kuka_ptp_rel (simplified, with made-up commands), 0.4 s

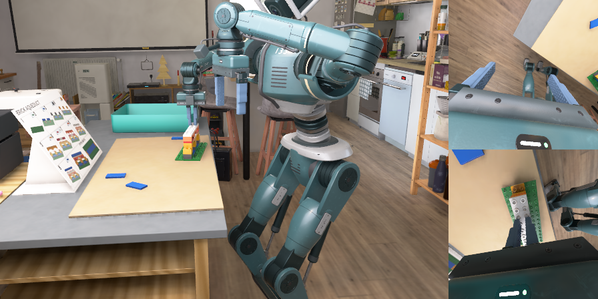R joints 67 94 -76 137 -95 83 -17, 275 -345 120, -1 0 -100, -87 48 1, 11. L joints 113 61 -91 110 -72 104 -128, 399 274 302, 1 -1 -100, 0 -100 1, 110. Torso joints 389. Base. Camera 826 1176 487, -40 -87 -29, -91 42 -2

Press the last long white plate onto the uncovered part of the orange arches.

R: PTP_REL {A1 1.58, A2 1.00, A3 2.45, A4 1.45, A5 1.21, A6 2.37, A7 0.47}
R: GRIP(11.8)
L: PTP_REL {A1 0.05, A2 0.22, A3 0.07, A4 0.16, A5 0.04, A6 0.03, A7 -0.04}
